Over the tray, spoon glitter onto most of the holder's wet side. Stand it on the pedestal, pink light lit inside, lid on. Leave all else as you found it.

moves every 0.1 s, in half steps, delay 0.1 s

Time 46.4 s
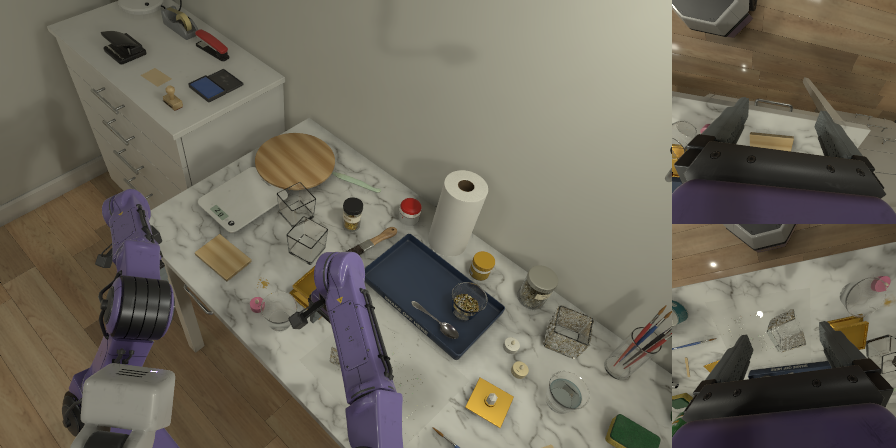C551 R511750378500600500428500570094e524701296 L403768426500600500428500570094e433684353

hold
R500496500 L500496500
R500488500e500488500 L500488500e500488500
R500474500e500474500 L500474500e500474500
R500458500e500458500 L500458500e500458500
R500444500e498450499 L500444500e499450497
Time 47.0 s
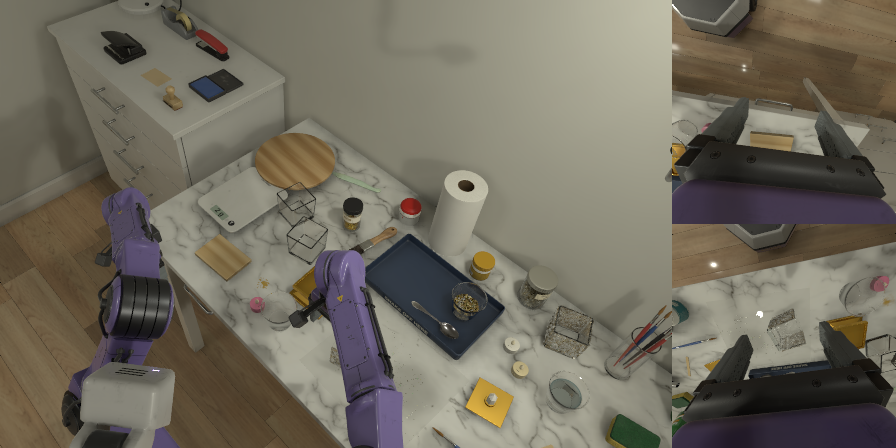C551 R511748378500600500428500570094e524699296 L403766426500600500428500570094e433683353

R500436500e496444500 L500436500e499446495
R500438500e498444499 L500438500e499446497
R500440500e498444499 L498440499e499446497
R500448500e501448498 L500448500e500446500
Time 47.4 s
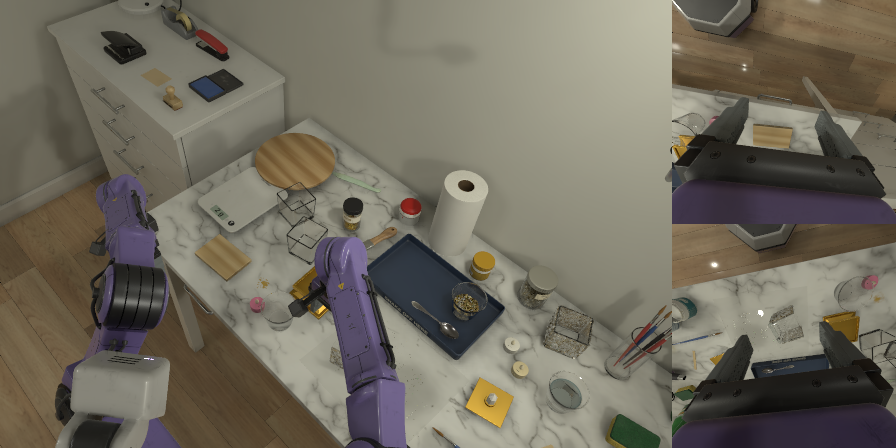C551 R511738378500600500428500570094e524690296 L403756426500600500428500570094e433674352

R500450500e500448500 L500448500e500448500
R498450499e500448500 L501450498e500448500
R501448498e500448500 L501448498e500448500
R501446498e500448500 L500448500e500448500
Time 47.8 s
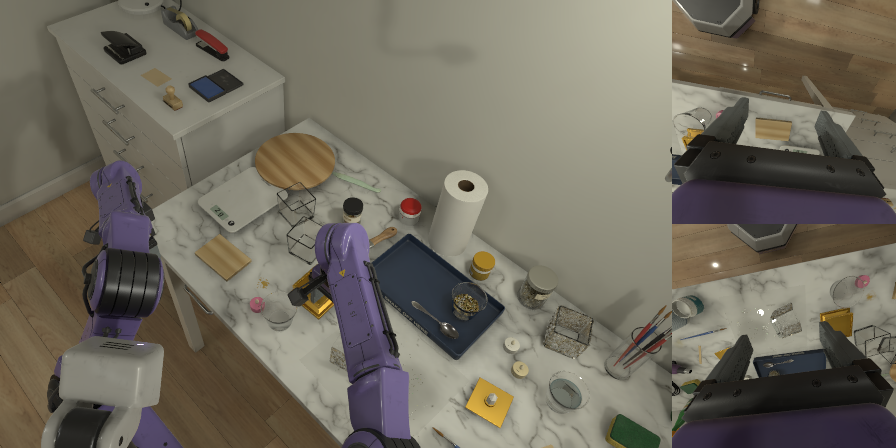C551 R511729378500600500428500570094e524681296 L403747426500600500428500570094e433665352

R501448498e500448500 L500448500e500448500
R500450500e502448501 L500450500e499448502
R500448500e500448500 L500448500e500446500
R500448500e502448501 L500448500e500448500
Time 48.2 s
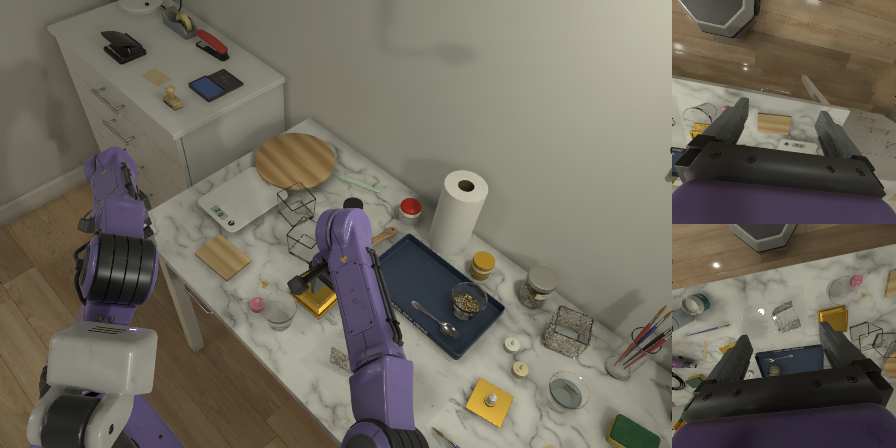C551 R511720378500600500428500570094e524672296 L403738426500600500428500570094e433656352

R500448500e500448500 L500448500e500448500
R500454500e503450499 L500454500e502450501
R500464500e504454500 L500464500e501452505
R500478500e504468500 L500478500e502468504
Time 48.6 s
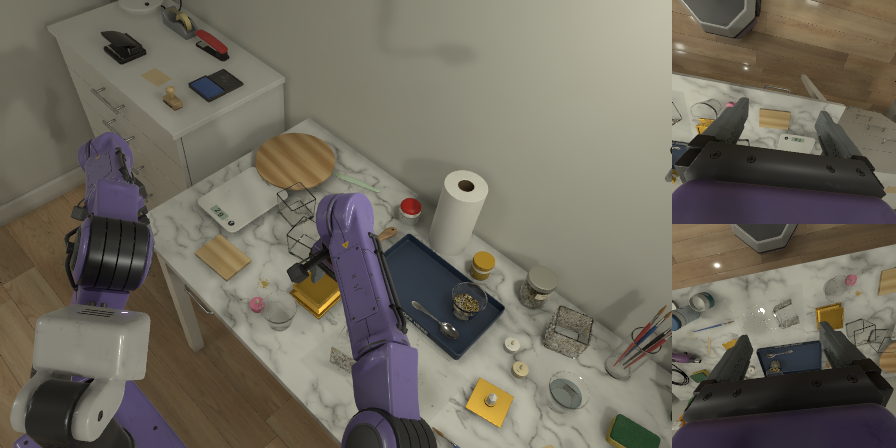C551 R511711378500600500428500570094e524663296 L403729426500600500428500570094e433647352

hold
hold
hold
hold
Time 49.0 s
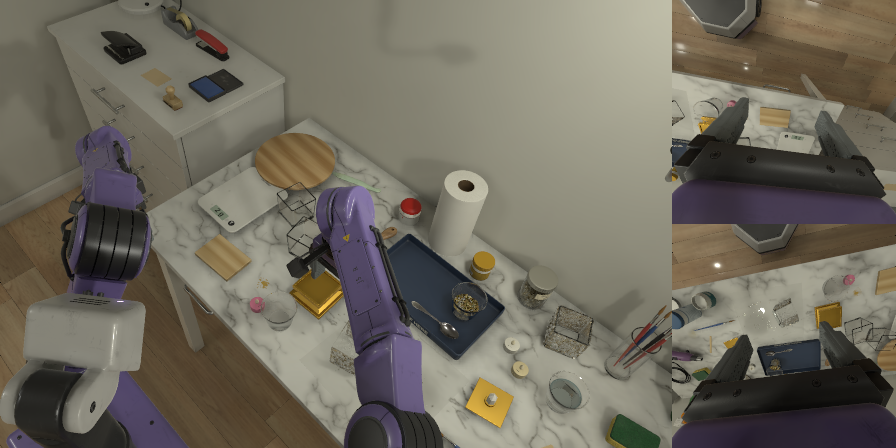C551 R511708378500600500428500570094e524659296 L403727426500600500428500570094e433643353

hold
B505500502
B515500507
L502500501 B530500515
